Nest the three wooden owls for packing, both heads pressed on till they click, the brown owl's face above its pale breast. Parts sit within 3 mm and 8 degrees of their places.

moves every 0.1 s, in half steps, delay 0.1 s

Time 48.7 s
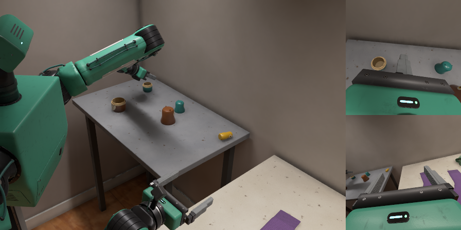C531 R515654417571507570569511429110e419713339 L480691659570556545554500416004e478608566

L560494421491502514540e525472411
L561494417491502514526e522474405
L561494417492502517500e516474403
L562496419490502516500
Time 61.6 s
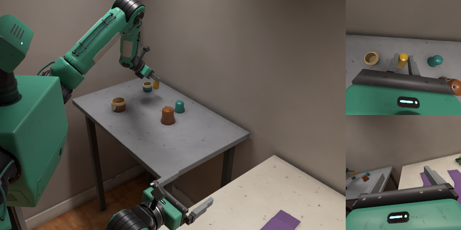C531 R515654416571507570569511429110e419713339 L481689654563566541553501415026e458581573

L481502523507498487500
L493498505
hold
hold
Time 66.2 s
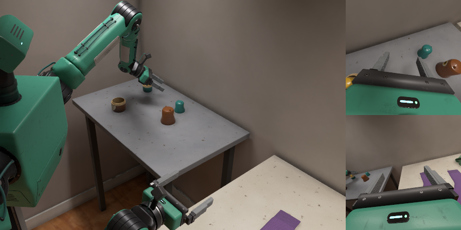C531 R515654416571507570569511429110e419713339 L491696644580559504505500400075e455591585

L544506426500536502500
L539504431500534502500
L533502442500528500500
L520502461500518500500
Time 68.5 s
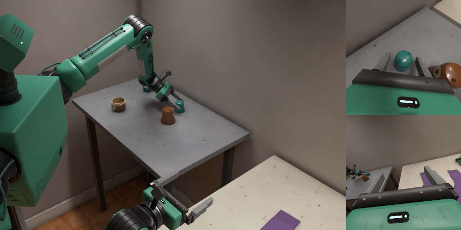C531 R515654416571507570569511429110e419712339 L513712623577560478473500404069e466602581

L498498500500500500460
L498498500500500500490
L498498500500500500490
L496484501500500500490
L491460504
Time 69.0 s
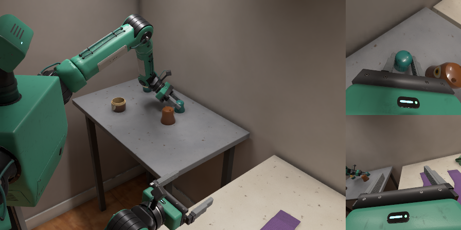C531 R515654416571507570569511429110e419712339 L513711623577560478473500404042e466602581

L481446514500494500500
L463450531500482500500
L450460544500472500500
L443472549500468500500
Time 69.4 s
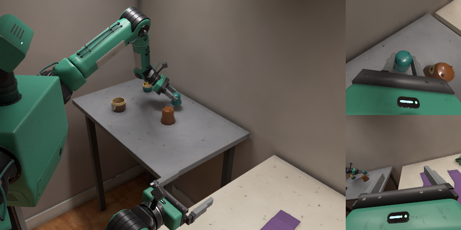C531 R515654416571507570569511429110e419712339 L507701628578560485481500402042e463595580

L440478553500466500500e473476511
L442480553500464500500
L440482553500464500500
L440482553500464500500
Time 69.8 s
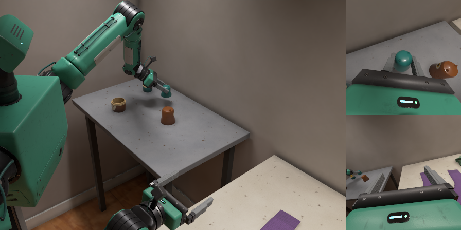C531 R515654416571507570569511429110e419713339 L494697640580560506508500400042e458590581

L437482554500464500500
L437480554502464500500e485486505
L443482549502466500500e485486503
L450484541500472500500
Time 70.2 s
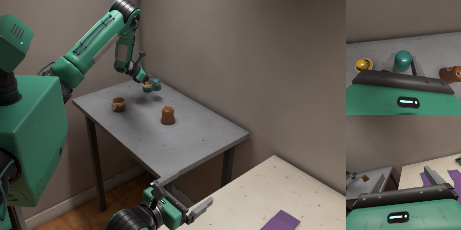C531 R515654416571507570569511429110e419713339 L481693652575560527534500406042e454587583

L466488527500482500500
L485492511500492500500
hold
hold
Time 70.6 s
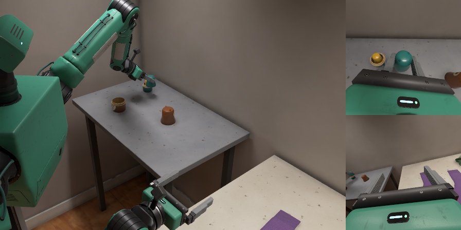C531 R515654416571507570569511429110e419713339 L475692657572560535544499410042e453585583

L498498498502500500500
L496498501
L491498523
L486498548
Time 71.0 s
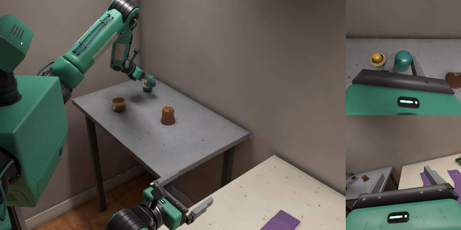C531 R515654416571507570569511429110e419713339 L475692658571560536544500410042e453586583

L480500567e478524538
L476502577
L477510569
L482520554
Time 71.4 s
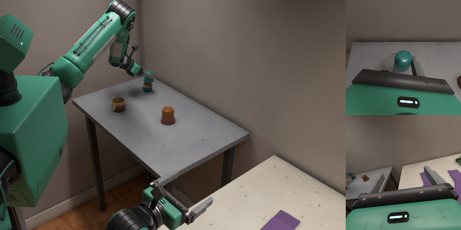C531 R515654416571507570569511429110e419713339 L471693673572560535544500410042e449591590

L490530529
L494532509
L496524499
L498516498
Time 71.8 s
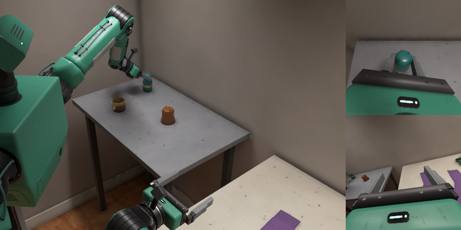C531 R515654416571507570569511429110e419713339 L469700678572560535544500410042e446598597

L498516498
L498518498
L498524500e491512512
L498528500
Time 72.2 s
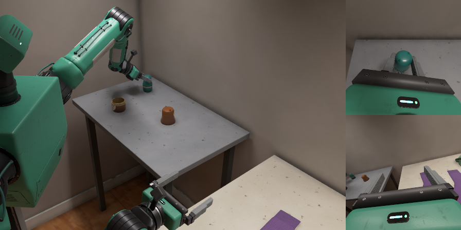C531 R515654416571507570569511429110e419713339 L469702678572559536544501410042e446600598

hold
L498524500
hold
hold
L498494500
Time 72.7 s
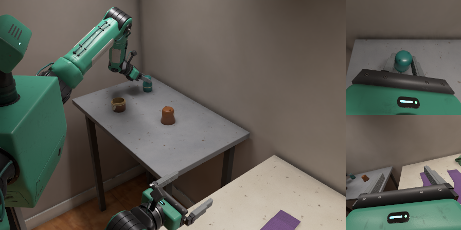C531 R514654415571507570569511429110e419713339 L469702678572559536544501410042e445601599

L498462500
L498432500
L491420492
L473434482e499458475
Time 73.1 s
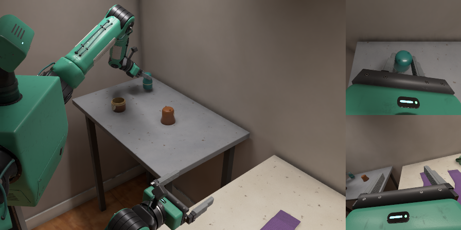C531 R515654417571508570569511429110e419713339 L470696679571561535544500410042e447596595

L453456472500498498500e492462482
L431478459500496498500e488470489
L415490447500496498500
L408492442500496498500
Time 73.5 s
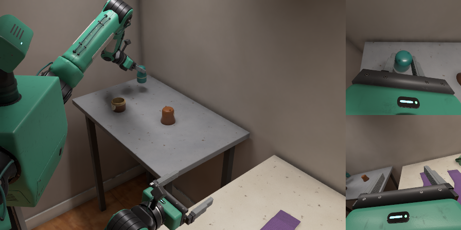C531 R515654416571507570569511429110e419713339 L460686673571560537546500411042e445588591

L406494441500496498500
L406496443500496498500
L404496443500496498500e478494510
L406496443500496500500e475496513
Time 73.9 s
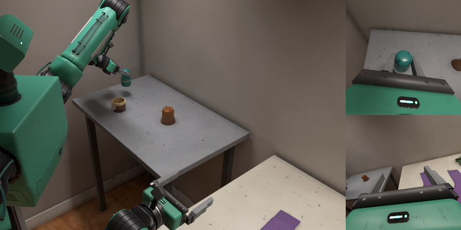C531 R515654416571507570569511429110e419713339 L442685662570559539549500413042e442585591

L410496444500496500500
L426496456500496498500
L445498468
L471500482
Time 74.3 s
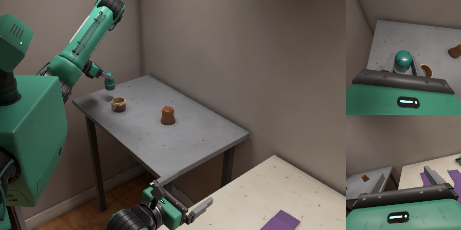C531 R515654416571507570569511429110e419713339 L423684650569559542552500414042e438585594

hold
hold
hold
L512498480
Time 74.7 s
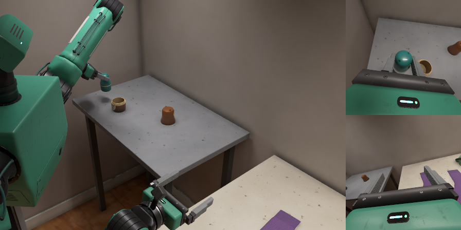C531 R515654416571507570569511429110e419713339 L418685647569558542552500415042e437585595

L531498462
L544498448
L549498441
L550500439e523474460
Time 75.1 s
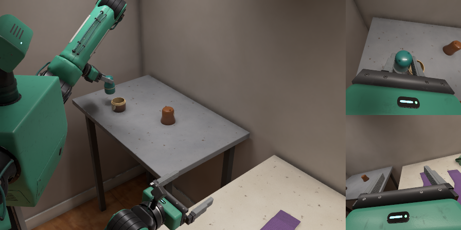C531 R515654416571507570569511429110e419713339 L425685639569558543552500415042e440582591

L547504444e518476465
L535510458
L522518472
L509526486
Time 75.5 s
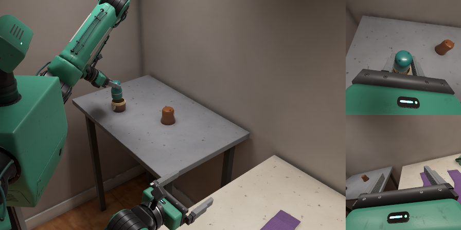C531 R515654416571507570569511429110e419713339 L435687629569558543552500415042e444578584

L501534494
L498536500
L498536500
L497534497
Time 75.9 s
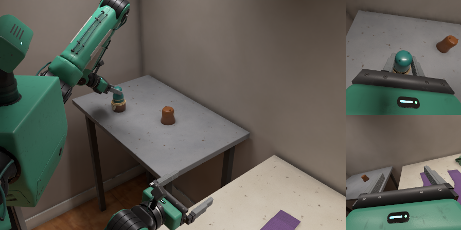C531 R515654416571507570569511429110e419713339 L436695628569558542552500415042e444583588

L497530497e486520526
L498522500
L498512500
L498504498
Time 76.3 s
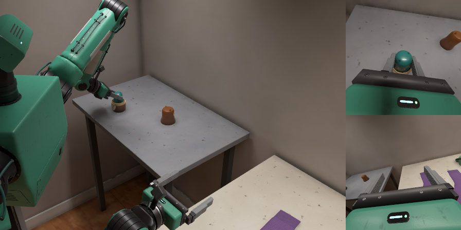C531 R515654416571507570569511429110e419712339 L436701628569558542552500415042e441588594

L498500498
hold
hold
L498498498498500500540
L498498498500500500540
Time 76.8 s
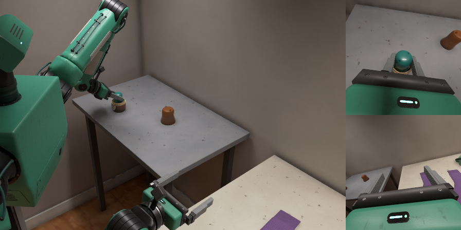C531 R515654416571507570569511429110e419712339 L436702627569558543552500415042e441588594

L498498500500500500540
hold
hold
hold
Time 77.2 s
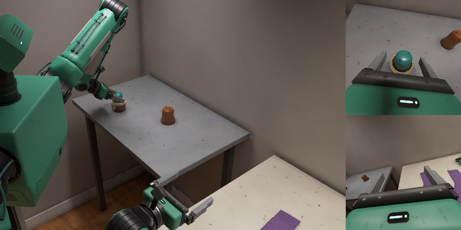C531 R515654416571507570569511429110e419713339 L436702628569559542552500415090e441588594

L498494498
L498468498
L501438496
L516428491500504500500e521446439
L532438486500510500500e517450438
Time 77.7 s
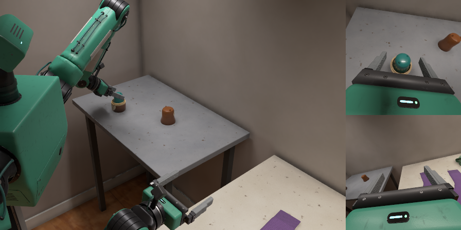C531 R515654417571507570569511429110e419712339 L436697627569559542552500415090e444584589

L545462481500522500500e516470454
L554482477500532500500e516488473
L556498475500536500500e515498487
L557506473500538500500e514506493
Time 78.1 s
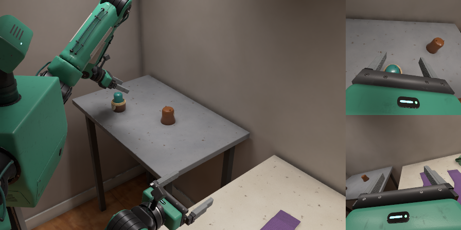C531 R515654416571507570569511429110e419713339 L446686623575559531539500408090e447576579

L557510471500538500500e516510493
L555508473500536500500e516510493
L553508472500536500500
L553508472500538500500
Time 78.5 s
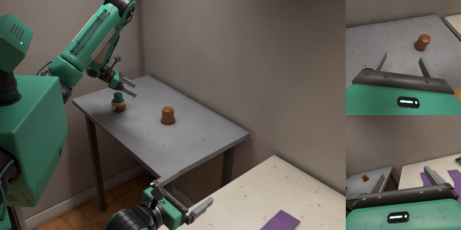C531 R515654416571507570569511429110e419713339 L459689618580559509511500401090e451578578

L555508473500538500500
L553508472500536500500
L551508472500536500500
L551508472500538500500
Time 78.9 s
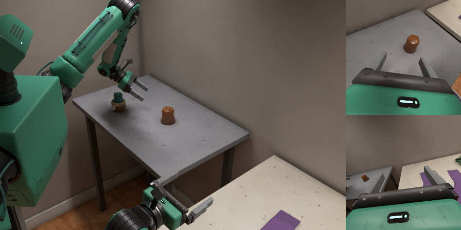C531 R515654416571507570569511429110e419713339 L470691613579560489487500401090e455581576

L551508474500538500500
L551508474500536500500
L546508477500532500500
L539506480500528500500
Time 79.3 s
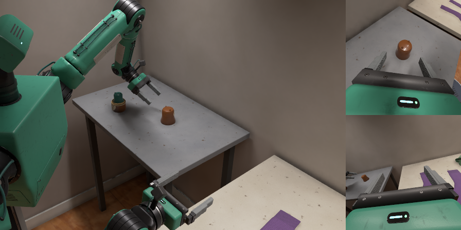C531 R515654416571507570569511429110e419713339 L483693606572560465456500410090e460584574

L521502488500516500500
L505498495500506498500
hold
hold
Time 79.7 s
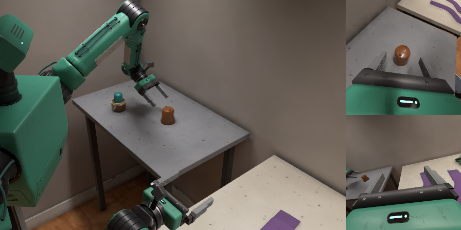C531 R515654416571507570569511429110e419713339 L489694604566560455444500417090e462587573

L510520490
L524542483
L531552478
L531550478
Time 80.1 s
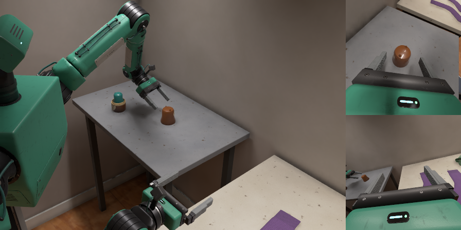C531 R515654416571507570569511429110e419713339 L492699602567560455444500417090e464590574

L525542481
L517530485
L510514490
L503502497
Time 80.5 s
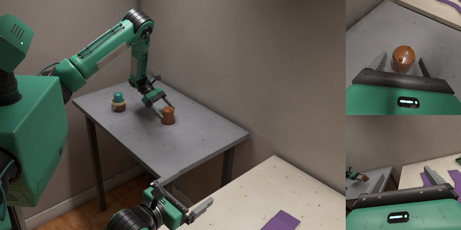C531 R515654416571507570569511429110e419713339 L498709598567560455444500417090e467596575

hold
L496498499
hold
hold
L498498500500500500460
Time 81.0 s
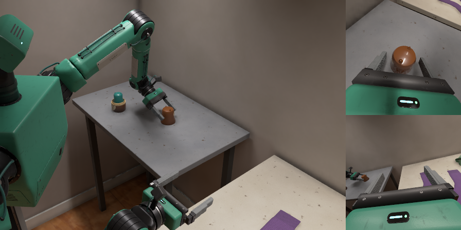C531 R515654416571507570569511429110e419713339 L498709598567560455444500417090e467596575

L498498500500500500460
L498498500502500500460
L498498500502500500460
L498498500500500500490
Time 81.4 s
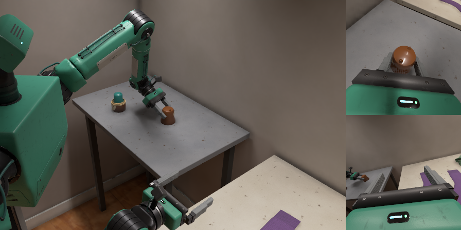C531 R515654416571507570569511429110e419713339 L498710598567560456444500417057e467596575

L498498498500500500490
L498492500500498500490
L498482500500496500500
L499470504500492500500
L502464509500484500500
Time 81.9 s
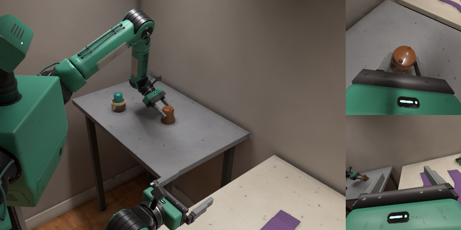C531 R515654416571507570569511429110e419713339 L498708598567560457446500416057e467595574

L503464513502476500500e487464485
L503466517502470502500
L504466521501466504500
L503468525501466504500
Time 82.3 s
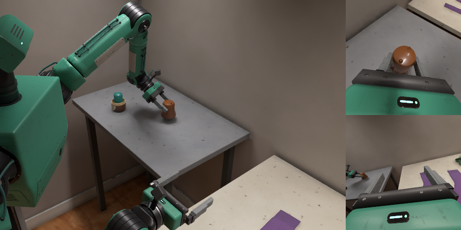C531 R515654416571507570569511429110e419713339 L499701601573561469461500408057e465587571

L502470527503466505500
L502474529503466507500
L502474531502466509500
L502476531500466510500e502476464
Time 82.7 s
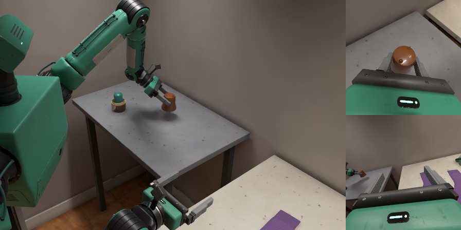C531 R515654416571507570569511429110e419713339 L500695607576564489486500401057e464581564

L501478533500464510500e502478464
L499480533500464508500e504482462
L497480534500464510500e506486462
L497480534500466510500e506488464
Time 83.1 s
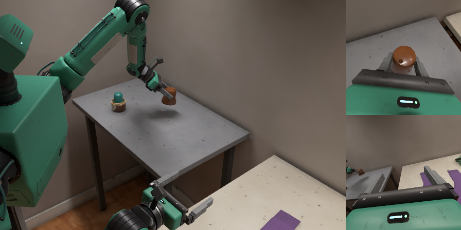C531 R515654416571507570569511429110e419713339 L500690614571569508512499401057e464576556

L497480532500466510500e505490466
L497482532498466510500e502490472
L497482534496464509500e501492476
L495484534496464507500e500492482
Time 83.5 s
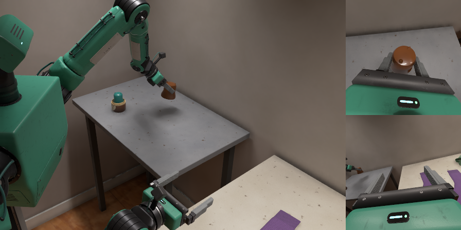C531 R515654416571507570569511429110e419713339 L500687622562575525537500407057e465573550

L493484531498466508500e497492487
L491486531497466505500e495492493
L491486533497466503500e492492500
L489486530497466503500e486488507
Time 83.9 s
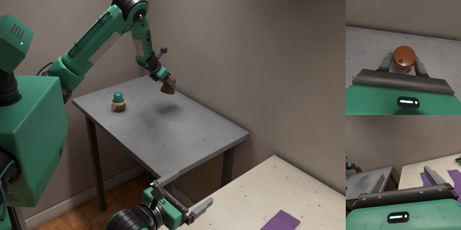C531 R515654416571507570569511429110e419713339 L499684629549579537561500420057e463571547

L487486530499466504500e483488511
L484486529500464502500e488492508
L479488524500464500500e501500494
L472490517502466500500e514506481
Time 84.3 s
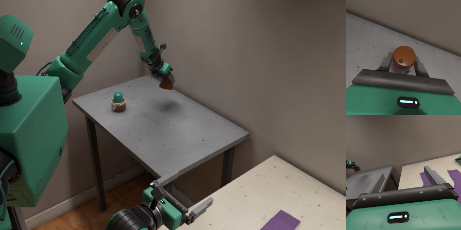C531 R515654416571507570569511429110e419713339 L497681636536580547579500439057e460568549

L468492507502466500500e525512469
L465496499502466498500e529516459
L467498493504466499500e530520455
L468500489506464499500e530522453
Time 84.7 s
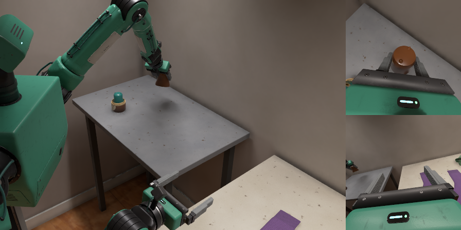C531 R515654416571507570569511429110e419713339 L491680638524580556592500462057e464570543

L468502485506464499500e541534443
L468502485509464498500
L468500485509464498500
L471500484510464500500
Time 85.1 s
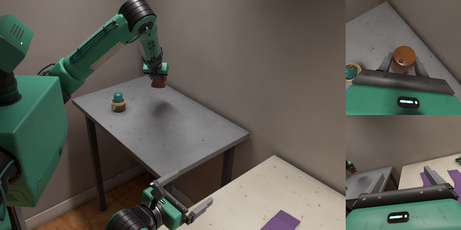C531 R515654416571507570569511429110e419713339 L484680635508576564599500487057e473577530

L473500482510464502500
L473500482510464500500
L473500484510464500500
L473500484512464503500
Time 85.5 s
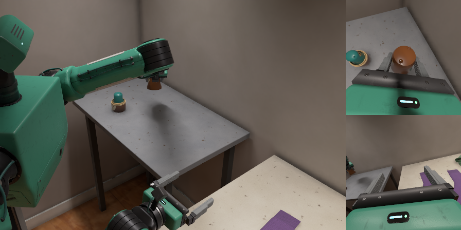C531 R515654416571507570569511429110e419713339 L479681631491572569599500514057e487604508

L475500482511466504500
L476500480509466504500
L474500480508464502500
L476502480508464502500
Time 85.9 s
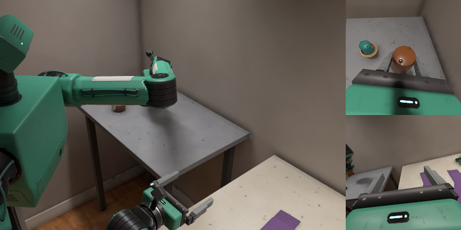C531 R515654416571507570569511429110e419713339 L474681627471566569592501539057e490628498

L477502481507464504500
L478500479505464505500
L478500479503466503500
L480500479503466503500
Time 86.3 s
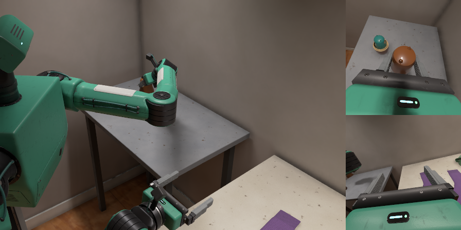C531 R515654416571507570569511429110e419713339 L470682622451562562579500562057e490643496

L483500482502468502500e503520517
L484502486500474500500
L488502491500482500500
L495500495
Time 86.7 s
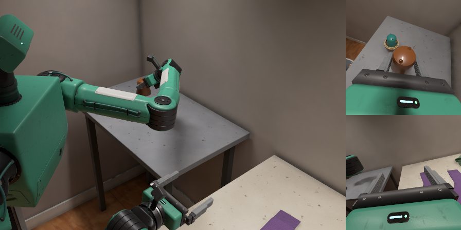C531 R515654416571507570569511429110e419713339 L466682618438560550562500578057e491647499

hold
hold
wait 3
L497500503
hold
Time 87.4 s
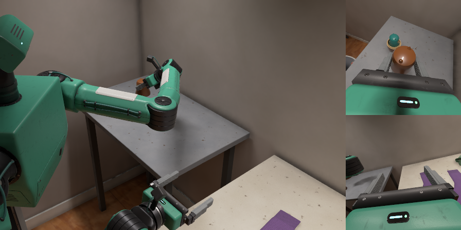C531 R515654416571507570569511429110e419713339 L466682617436560548560500580057e491648499

hold
hold
L468500507
L435500517
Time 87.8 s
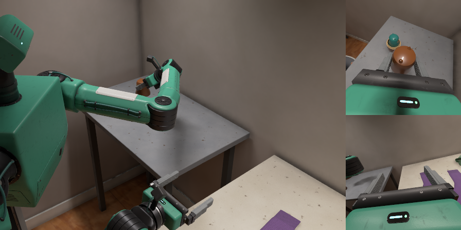C531 R515654416571507570569511429110e419713339 L466683618436560548560500580057e491648499

L411502526
L402504528e507490534
L402506528e508484541
L411512524
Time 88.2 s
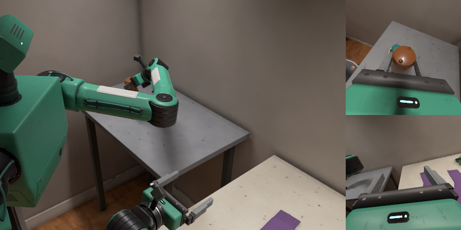C531 R515654416571507570569511429110e419713339 L448683623436560547559500580057e492647504

L437528517
L463544509
L483550503
L496546501
